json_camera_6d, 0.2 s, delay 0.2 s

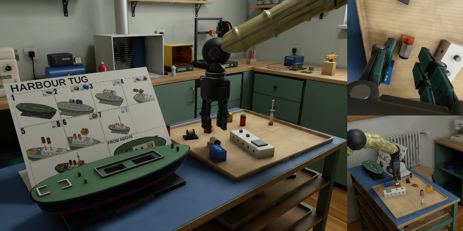R 132 27 932, 2 95 31, 94 -12 32, 42. Camera 407, -1 -95 -31
{"arm": {"position": [0.132, 0.027, 0.932], "rotation": [-0.338, -0.286, 0.897, 0.941, -0.118, 0.317], "gripper": 0.042}}

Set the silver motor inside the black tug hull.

{"arm": {"position": [0.133, 0.030, 0.933], "rotation": [-0.339, -0.289, 0.895, 0.941, -0.119, 0.318], "gripper": 0.042}}
